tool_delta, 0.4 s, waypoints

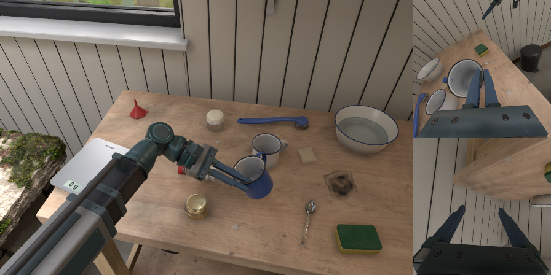R 467 629 214, 77 43 48, -53 0 85, 80. L 69 628 471, 86 43 -27, -42 32 -85, 8. Camera 767, -3 70 71, 100 4 0

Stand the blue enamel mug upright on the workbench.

R500500500 L469523520490477482492
